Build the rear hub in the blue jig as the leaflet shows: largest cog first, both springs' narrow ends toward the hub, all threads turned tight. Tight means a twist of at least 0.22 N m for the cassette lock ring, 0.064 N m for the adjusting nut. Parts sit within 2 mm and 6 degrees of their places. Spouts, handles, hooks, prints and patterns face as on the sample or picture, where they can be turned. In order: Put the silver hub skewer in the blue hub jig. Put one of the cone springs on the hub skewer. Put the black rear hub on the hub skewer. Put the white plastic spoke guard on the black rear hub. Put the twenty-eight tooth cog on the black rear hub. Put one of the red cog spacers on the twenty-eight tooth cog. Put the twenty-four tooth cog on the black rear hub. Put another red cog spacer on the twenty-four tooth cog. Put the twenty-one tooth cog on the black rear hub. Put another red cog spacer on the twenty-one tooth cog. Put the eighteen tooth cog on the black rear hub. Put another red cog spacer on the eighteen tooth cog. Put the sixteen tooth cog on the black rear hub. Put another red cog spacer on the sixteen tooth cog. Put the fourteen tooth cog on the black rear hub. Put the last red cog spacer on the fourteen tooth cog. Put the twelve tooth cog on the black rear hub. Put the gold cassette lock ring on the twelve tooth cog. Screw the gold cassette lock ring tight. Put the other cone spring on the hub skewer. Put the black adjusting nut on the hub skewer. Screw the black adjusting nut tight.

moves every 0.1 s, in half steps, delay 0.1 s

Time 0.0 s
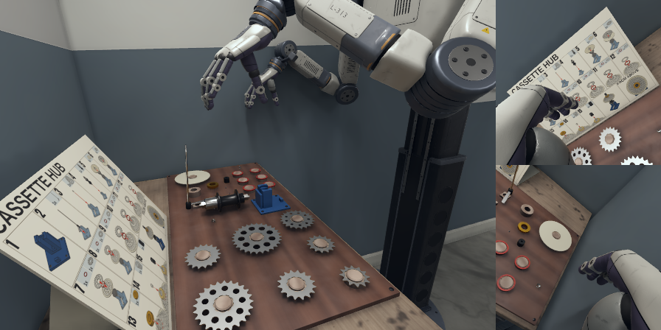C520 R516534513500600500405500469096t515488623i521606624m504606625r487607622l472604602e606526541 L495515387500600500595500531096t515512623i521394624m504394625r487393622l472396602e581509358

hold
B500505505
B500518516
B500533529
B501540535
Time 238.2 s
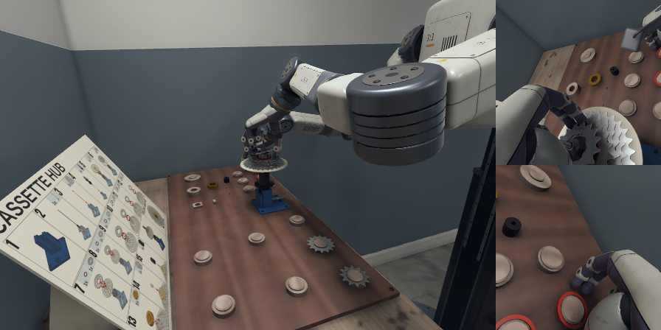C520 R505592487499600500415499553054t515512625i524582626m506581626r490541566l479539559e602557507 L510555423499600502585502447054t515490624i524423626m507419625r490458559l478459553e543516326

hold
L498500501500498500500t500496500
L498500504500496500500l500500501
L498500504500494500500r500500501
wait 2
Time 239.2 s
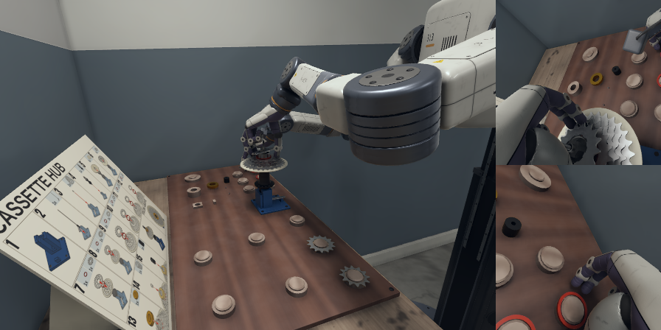C520 R504592487499600500415499553054t515512625i524582626m506581626r490541566l479539559e602557508 L510555424499600502586502450058t515494624i524423626m507419625r490459561l479460555e542516328

Li500499500m500500499
Li501500500m500499500
Lt500502500m500500501
Lm500501500
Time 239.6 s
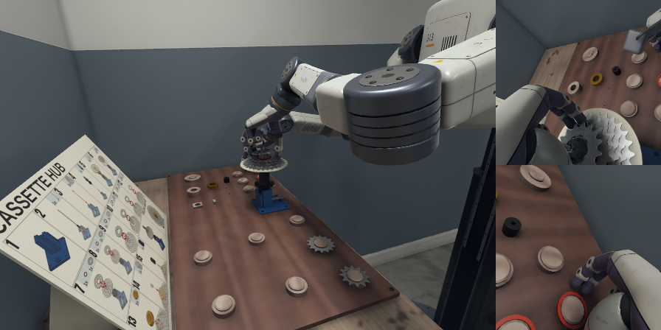C520 R504592487499600500415499553054t515512625i524582626m506581626r490541566l479539559e602557508 L510555424499600502586502450062t514498624i524422626m507419625r490459561l479460555e542516328

Lm500501500
Lt500501500
Lt500501500
hold
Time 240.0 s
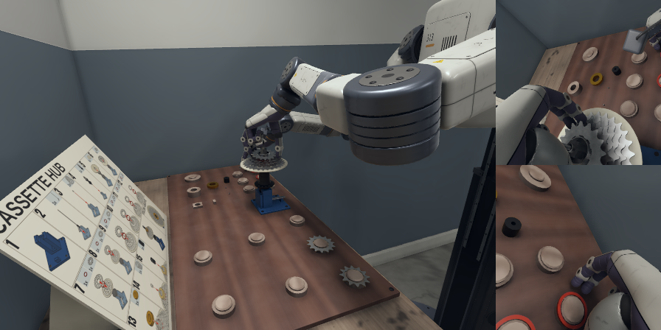C520 R504592487499600500415499553054t515512625i524582626m506581626r490541566l479539559e602557508 L510555424499600502586502450064t514500624i524422626m507419625r490459561l479460555e542516328

Lt500501500
hold
Lt501499500i499485500m500488500r500501505l500501505
hold
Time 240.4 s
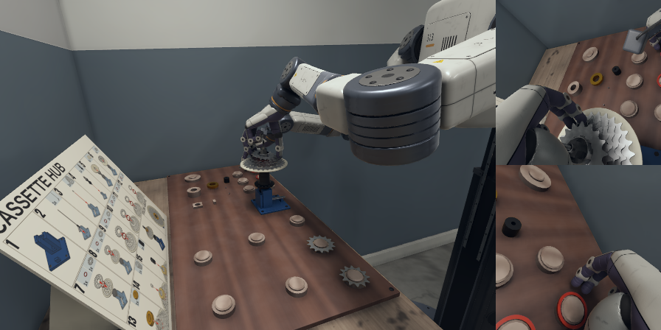C520 R504592487499600500415499553054t515512625i524582626m506581626r490541566l479539559e602557508 L510555424499600502586502450065t514501624i524422626m507419625r490459561l479460555e542516328

Ll500501504
Lr500500502
hold
hold
Rt500505500i500495500m500495500 L500482500
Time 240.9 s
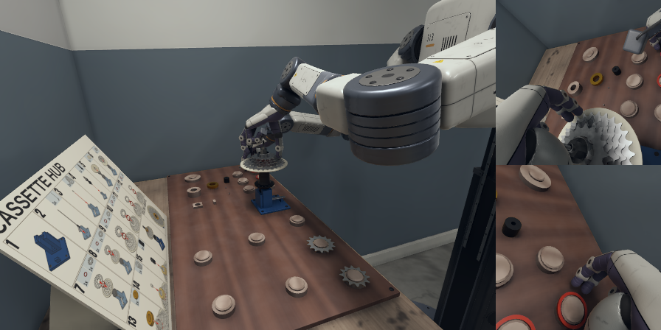C520 R504592487499600500415499553054t515512625i524582626m506581626r490541566l479539559e602557508 L510555424499600502586502450077t515500624i523408626m507408625r490460566l479461560e542516328

L500462497
Ri500495500m500495500 L500438487500502500500
Rt500504500i500494500m500495500 L502436467
Rt500504500i500494500m500495500 L506464435500506500500e520474436
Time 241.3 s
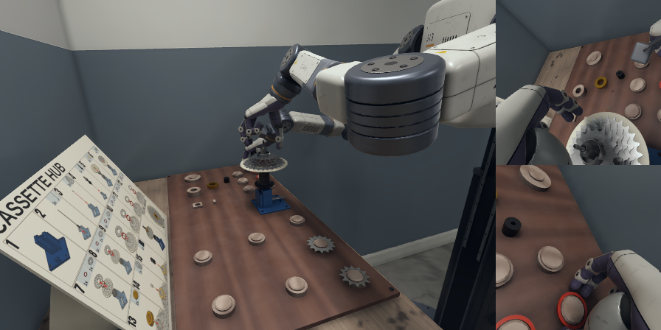C520 R504592488499600500415499553044t515517625i524576626m506576625r490541566l479539559e602557508 L510546422499600502586502449077t515500624i523408626m507408625r490460566l479461560e542513327

Rt500504500i500494500m500495500 L513508406500508500500
Rt500500499i500494500m500495500 L518540391499510498500
Rt501504499i500497499m500498499r500500499 L528552393499510498500
Rt501506499r500500498l500500498 L536558405500510500500
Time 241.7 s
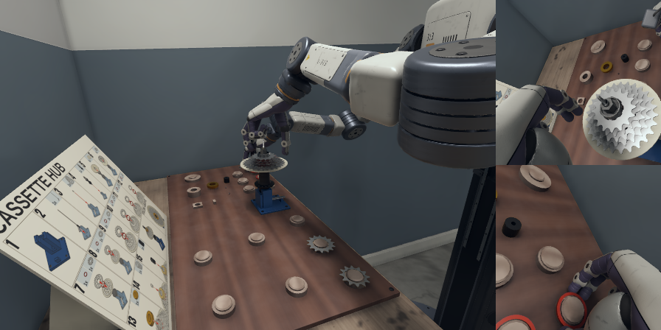C520 R504592487499600500415499553038t514518625i524571626m506571626r490541566l479539559e602557507 L512548403499600501583501445077t515500624i523408626m507408625r490460566l479461560e549511311

Ri499499499r500500497 L543564412500510500500
Rr500500497l500500498 L550570419500512500500
Rl500501498 L555576425500512500500
L560580434499510498500
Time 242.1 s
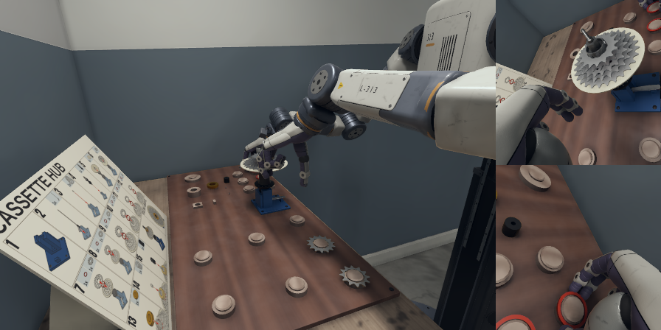C520 R505592487499600500415499553038t515519624i524572625m506572625r490541563l479539557e602557507 L521561386499600502579502438077t515500624i523408626m507408625r490460566l479461560e565513292

L563582442499508498500e567494452
L564584452500508500500
R500498500 L559582458500508500500
R500490500 L544572471500506500500
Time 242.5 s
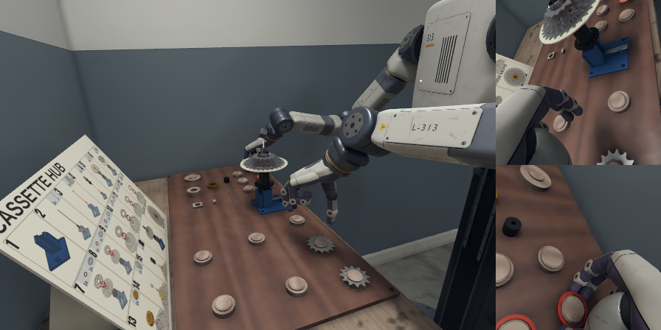C520 R505592487499600500415499553038t515519624i524572625m506572625r490541562l479540556e602557507 L534578375499600501575502434077t515500624i523408626m507408625r490460566l479461560e579512282

R499478496 L523558484500504500500
R501460479500492500500 L508534494
R503446456500484500500 L502514499
R506434432500474500500
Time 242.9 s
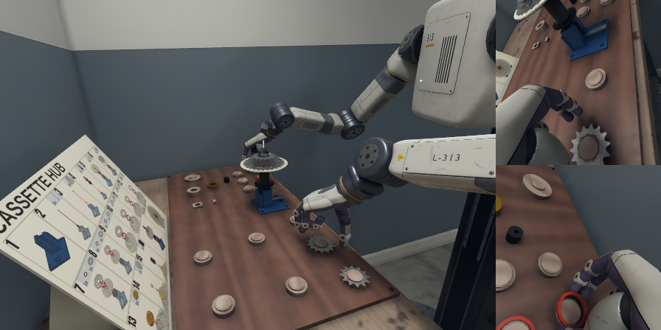C520 R505586485499600500413499550038t515519624i524572625m506572625r490541562l479540556e601557508 L538588371499600501573502432077t515500624i523408626m507408625r490460566l479461560e584514280

R507428418500470500500
R508424413500466500500
R507424411502466499500e456480485
R506426414502466499500
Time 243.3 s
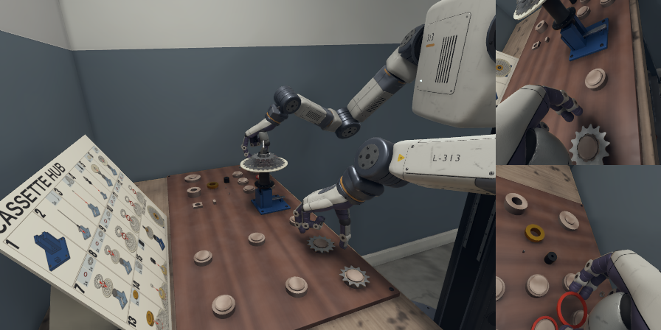C520 R506572468498600500405498530038t515519624i524572625m506572625r490541562l479540556e595555506 L539588371499600501573502432077t515500624i523408626m507408625r490460566l479461560e584514280

R506424414499466498500
R508426413499466498500t500504500r500501499
R508424410499466498500
R508428410500466500500
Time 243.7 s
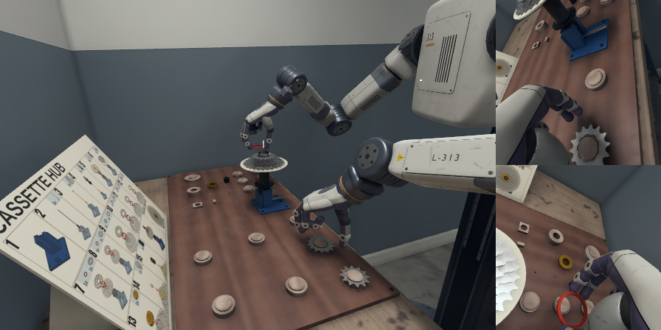C520 R507556451499600500400499507038t515519625i524572625m506572625r490541562l479540556e585550501 L538588372499600501573501432077t515500624i523408626m507408625r490460566l479461560e584514280

R505430410498466501500
R507434406500464500500
R508446407499466498500e448458465
R507486418499470498500e466468484
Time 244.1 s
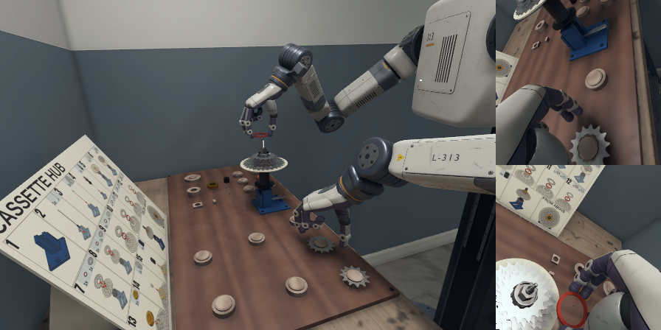C520 R509543432499600500401499483038t515519625i524572625m506572625r490541562l479540556e574545492 L538588372499600501573501432077t515500624i523408626m507408625r490460566l479461560e584514280

R506530438499478498500e492494494
R503558466500488500500
R501554489498496501500
R500536500
